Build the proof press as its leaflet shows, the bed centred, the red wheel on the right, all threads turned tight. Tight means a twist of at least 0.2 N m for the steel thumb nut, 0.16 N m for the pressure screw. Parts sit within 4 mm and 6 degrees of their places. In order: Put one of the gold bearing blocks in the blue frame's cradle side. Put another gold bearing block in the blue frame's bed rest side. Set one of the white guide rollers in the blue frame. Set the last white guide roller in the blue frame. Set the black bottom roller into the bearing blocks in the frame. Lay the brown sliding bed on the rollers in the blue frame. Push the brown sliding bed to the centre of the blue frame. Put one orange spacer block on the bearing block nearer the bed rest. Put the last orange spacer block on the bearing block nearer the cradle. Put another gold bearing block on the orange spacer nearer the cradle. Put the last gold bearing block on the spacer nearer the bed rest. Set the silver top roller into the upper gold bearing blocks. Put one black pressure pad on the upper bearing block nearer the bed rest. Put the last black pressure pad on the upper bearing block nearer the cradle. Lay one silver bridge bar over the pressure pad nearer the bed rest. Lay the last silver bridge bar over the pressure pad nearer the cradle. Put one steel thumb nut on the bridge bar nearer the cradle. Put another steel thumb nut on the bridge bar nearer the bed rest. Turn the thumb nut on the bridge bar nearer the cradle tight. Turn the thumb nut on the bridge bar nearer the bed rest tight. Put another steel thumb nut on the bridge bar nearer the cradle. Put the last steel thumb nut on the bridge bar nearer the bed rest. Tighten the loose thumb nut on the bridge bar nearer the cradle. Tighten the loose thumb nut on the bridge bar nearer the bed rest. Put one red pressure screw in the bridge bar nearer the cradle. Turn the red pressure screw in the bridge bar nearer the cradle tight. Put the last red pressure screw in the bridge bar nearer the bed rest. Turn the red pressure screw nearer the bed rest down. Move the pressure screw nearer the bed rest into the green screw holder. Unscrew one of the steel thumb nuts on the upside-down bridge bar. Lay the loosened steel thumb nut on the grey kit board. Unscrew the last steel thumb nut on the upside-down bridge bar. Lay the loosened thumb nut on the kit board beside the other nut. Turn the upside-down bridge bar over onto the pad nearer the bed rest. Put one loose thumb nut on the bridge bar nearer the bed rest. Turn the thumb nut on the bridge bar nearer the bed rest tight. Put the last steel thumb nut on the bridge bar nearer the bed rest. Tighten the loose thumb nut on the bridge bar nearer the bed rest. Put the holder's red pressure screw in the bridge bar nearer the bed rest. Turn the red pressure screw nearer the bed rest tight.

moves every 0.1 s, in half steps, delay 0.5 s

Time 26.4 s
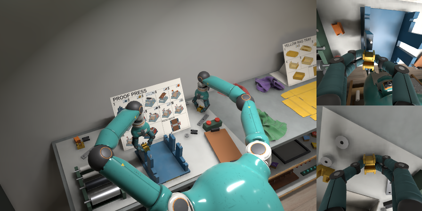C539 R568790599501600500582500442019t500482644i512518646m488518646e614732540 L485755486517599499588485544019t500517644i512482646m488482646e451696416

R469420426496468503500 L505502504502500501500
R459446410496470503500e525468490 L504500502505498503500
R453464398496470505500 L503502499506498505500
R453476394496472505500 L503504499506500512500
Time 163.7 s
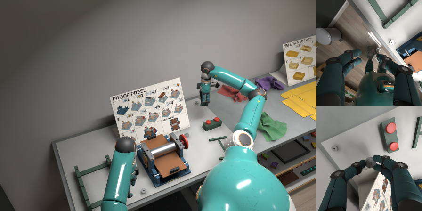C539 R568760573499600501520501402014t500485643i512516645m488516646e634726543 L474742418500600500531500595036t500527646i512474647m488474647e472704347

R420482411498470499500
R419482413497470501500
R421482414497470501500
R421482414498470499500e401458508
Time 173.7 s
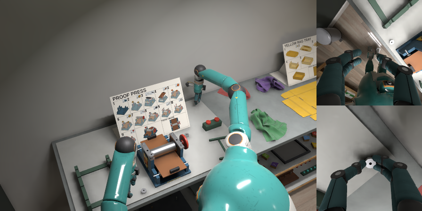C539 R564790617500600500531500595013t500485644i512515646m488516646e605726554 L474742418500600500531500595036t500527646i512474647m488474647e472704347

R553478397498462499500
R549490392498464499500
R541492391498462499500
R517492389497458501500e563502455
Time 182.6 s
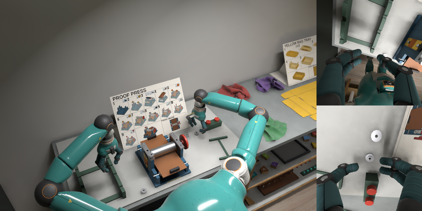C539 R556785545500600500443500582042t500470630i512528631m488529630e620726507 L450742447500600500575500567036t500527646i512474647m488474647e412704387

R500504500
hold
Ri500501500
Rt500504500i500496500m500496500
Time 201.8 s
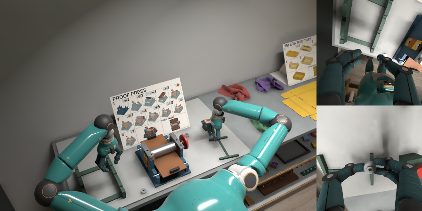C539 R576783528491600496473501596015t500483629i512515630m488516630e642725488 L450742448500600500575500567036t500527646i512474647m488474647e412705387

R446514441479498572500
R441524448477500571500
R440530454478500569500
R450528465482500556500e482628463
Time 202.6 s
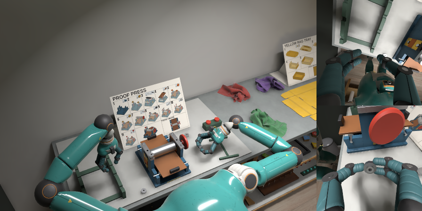C539 R552779502418550473468499595015t500483629i512515630m488516630e657758472 L450742447500600500575500567036t500527646i512474647m488474647e412705387

hold
hold
hold
R498516499e492520494
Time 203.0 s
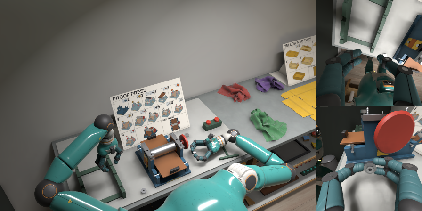C539 R545782497408526470468498595015t500483629i512515630m488516630e653780465 L450742448500600500575500567036t500527646i512474647m488474647e412705387

R495530497e484540488
R496532500
R497524501
R500512500
R505504503
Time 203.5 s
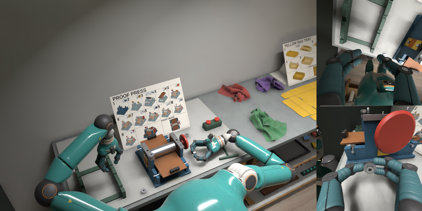C539 R545783497408526470468498595015t500483629i512515630m488516630e653780465 L450742448500600500575500567036t500527646i512474647m488474647e412705387

R527500508
R550500517t500504498i500496498m500496499e504508478
R569500522t500501499i500499499m500499499e498522471
R582500528t500499500i500501500m500501500e493526472
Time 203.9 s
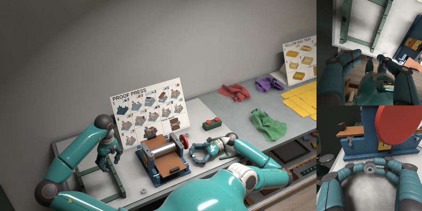C539 R544789497408526470468498595015t500483629i512515630m488516630e650786463 L450742448500600500575500567036t500527646i512474647m488474647e412705387

R586498529t500498500i500502500m500502500e488528479
R588496528t500497500i500503500m500503500e496512489
R586488528t500496500i500504500m500504500
R578476526t500489500i500513500m500513500
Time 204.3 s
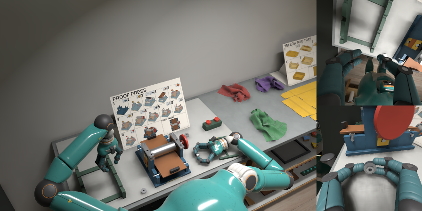C539 R552789499408526470468498595016t500483629i512515630m488516630e651787460 L450742448500600500575500567036t500527646i512474647m488474647e412705387

R561466520t500488501i500513500m500512500
R541462513501500494500t500491501i500510500
R507464503508500464500
R481472498518502433500
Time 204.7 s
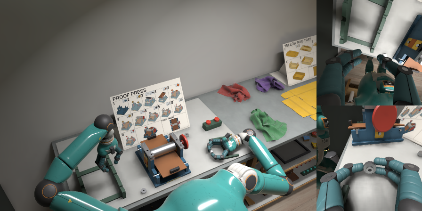C539 R571788506408526470469498595021t500480629i512518630m488518631e650792455 L450742448500600499575500567036t500527646i512474647m488474647e412705387

R469476494522504420500
R468478494523504418500t500500499e515362558
R469480492524504416500
R467480491525506419500
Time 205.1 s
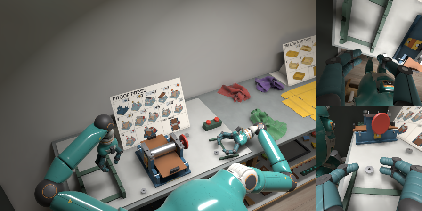C539 R583781509410531471469499595045t500468630i512530631m488530631e653786457 L450742448500600500575500567036t500527646i512474647m488474647e412705387

R466480493526506422500
R469484494523506429500
R482490496514504456500
hold
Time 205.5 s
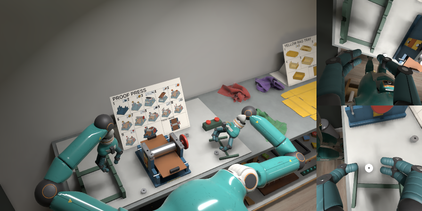C539 R577777508445581481470502595046t500468630i512531631m488531631e659760468 L450742448500600500575500567036t500527646i512474647m488474647e412705387

hold
hold
R499500502500500500500
R497500501t500495506i500505505m500505505
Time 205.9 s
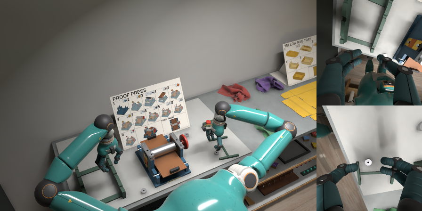C539 R572774507499600500474500597046t500468629i512531631m488531631e644725487 L449742448500600499575500567036t500527646i512474647m488474647e412705387

Rt500483514i500518514m500518514
Rt500470517i500533516m500533516
Rt500465510i500536510m500536510
Rt500475503i500524503
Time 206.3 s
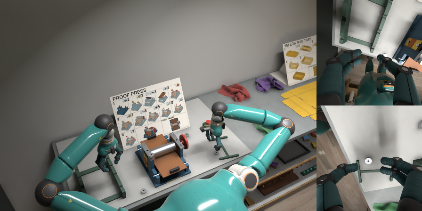C539 R572774507499600500475500597046t500468629i512531631m488531631e644725487 L450742448500600500575500567036t500527646i512474647m488474647e412705387

Rt500486499i500511500
Ri500503500
Rm500501500
R503502499500504500500t500504500i500496500m500496500 L504500502500494500500
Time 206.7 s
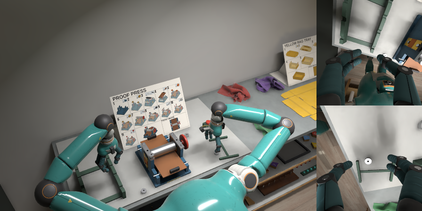C539 R572774507499600500475500597094t500445645i512556646m488556646e643725487 L450742448500600500575500567036t500527646i512474647m488474647e412705387

R513508500500528500500t500512500i500488500m500488500 L519502511500466500500
R523514502500552500500 L534504521500436500500
R528520502500562500500t500510499i500490499m500490499 L543504525499420502500
R528522502500562500500t500507499i500490499m500490499 L544504528499416502500e524474533
R522528501500546500500t500506500i500489500m500489500 L544504528500416500500e527472533
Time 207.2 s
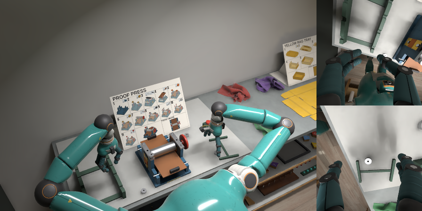C539 R572774507499600500475500597126t500425646i512574647m488574647e643725487 L450742448500600500575500567036t500527646i512474647m488474647e412705387

R511530501500528500500t500505500i500488500m500488500 L545504526500416500500e526474530
R504520500500512500500t500506500i500488500m500487500 L543504525500418500500e529474532
Rt500507500i500488500m500488500 L543504527502418501500
R500500500500500500500t500508500i500488500m500488500 L545504526502416501500
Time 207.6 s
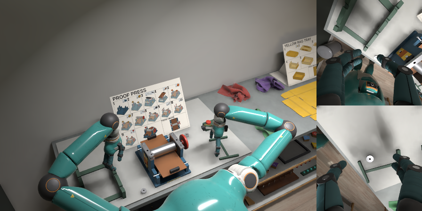C539 R576776507499600500507500600107t500438646i512562647m488561647e647729485 L456743451500600499542501591036t500527646i512474647m488474647e415702392

Rt500509500i500488500m500488500 L545504526500416500500
Rt500509500i500488500m500488500 L543504527500416500500
Rt500509500i500489500m500489500 L543504527500418500500e533486533
Rt500509500i500495500m500495500 L545504526500418500500e533488533
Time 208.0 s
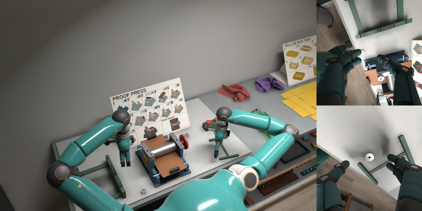C539 R579782507500600500531500595086t500445646i512548647m488547647e649732483 L466744457500600499480501598036t500527646i512474647m488474647e421696400

Rt500512500i500495500m500496500 L545504526500416500500e532494535
Rt500512500 L543504525500416500500e532496535
Rt500502499i500497499m500497499 L542506524500420500500e535490530
Rt500510498i500490498m500490498 L536512522502432501500
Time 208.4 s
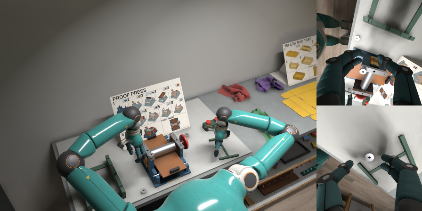C539 R579782507500600500531500595062t500455646i512534647m488533647e649732483 L476745463500600500425500566036t500527646i512474647m488474647e429691407

Rt500502500i500499500m500499500 L527520517502448501500
Rt500511498i500494499m500495499 L514514509500470500500
Rt500500501i500504501m500505501 L504504502
Rm500504501
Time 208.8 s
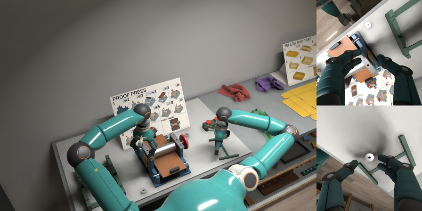C539 R579782507500600500531500595043t500467646i512527647m488527647e649733483 L486746469500600499400500509036t500527646i512474647m488474647e436689415

hold
L500502500
L502514501
Ri500501500 L504526502t500496500i500504500m500505500
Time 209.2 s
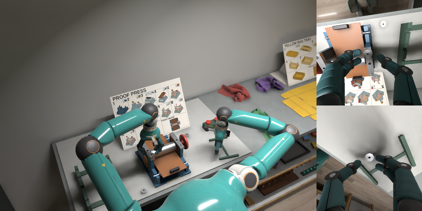C539 R579782507500600500531500595029t500475644i512521646m488522646e649732483 L492748473500600500405500470036t500527646i512474647m488474647e442687419

L503528504t500488500i500512500m500512500
L502522501t500488500i500512500m500512500
L501512498t500497499i500502499m500503499
L500504500t500489495i500507497m500508497
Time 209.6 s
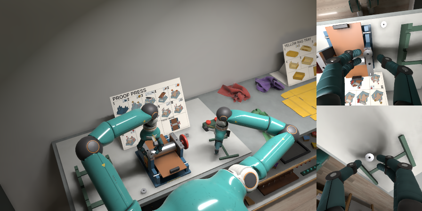C539 R579782507500600500531500595035t500473645i512525647m488526647e649732483 L492749473500600500405500470036t500527646i512474647m488474647e442687418

Lt500479489i500514493m500516493
L500502500t500473486i500520491m500521491
R500504500 Lm500521491
R500520500 Lm500521491
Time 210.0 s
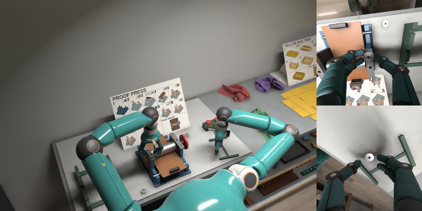C539 R579782507500600500531500595036t500473645i512526647m488526647e649732483 L492754473500600500405500470019t500519646i512482647m488482647e441689420

R498534499t500504500i500496500m500496500 Lt500475487
R498538499t500512500i500488500m500488500
R500532500t500512500i500488500m500488500
R500518500t500503499i500498499m500497499
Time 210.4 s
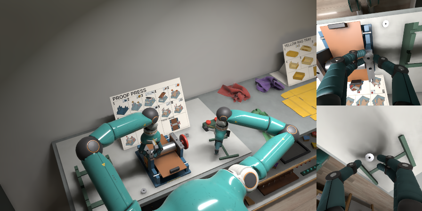C539 R579782507500600500531500595036t500473645i512526647m488526647e649732483 L492755473500600500405500470015t500516644i512485645m488484646e441689420

Rt500511496i500491497m500491497
R500500500t500521490i500484493m500484493
R502494501t500528486i500478491m500478491
Rt500526486i500480491
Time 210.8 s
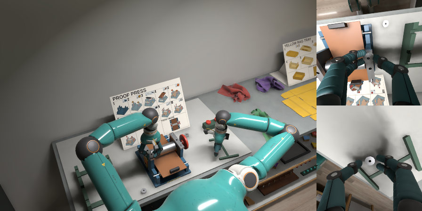C539 R579788507500600500531500595028t500477646i512522647m488522647e649733483 L492755473500600500405500470014t500516644i512485645m488484646e441689420

Ri500479491m500478490
hold
hold
R496466500500488500500
